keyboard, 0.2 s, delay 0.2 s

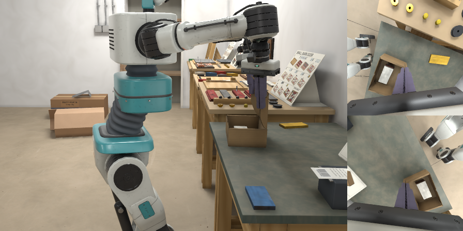R 321 269 1297, 11 99 12, -76 1 65, 2. L 353 268 1591, 9 99 -14, 88 -1 48, 2. Base. Camera 1225, 0 23 97, 100 0 0

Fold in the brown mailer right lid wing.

R> a5 w7 e8 x1 L> a6 s6 q8 x2
